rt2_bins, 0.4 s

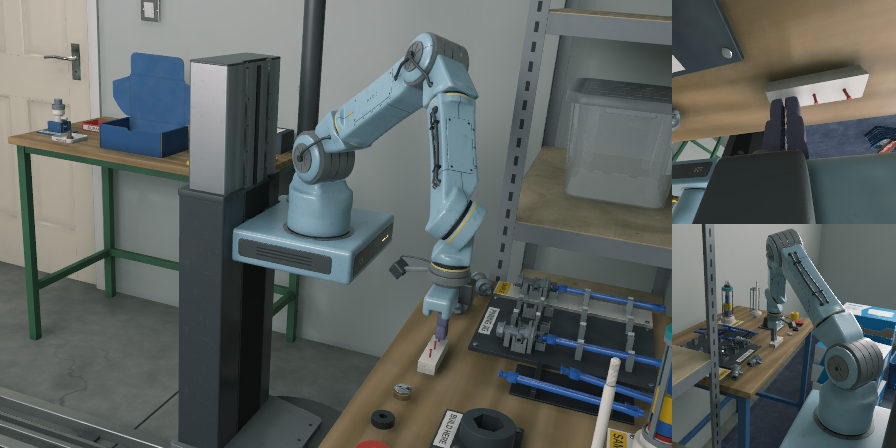R 447 -400 34, 0 1 -100, 0 -100 -1, 3. Base. Camera 639 -1493 566, -32 89 -31, 93 36 7

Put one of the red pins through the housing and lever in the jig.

0 128 128 140 128 128 128 255 128 128 128
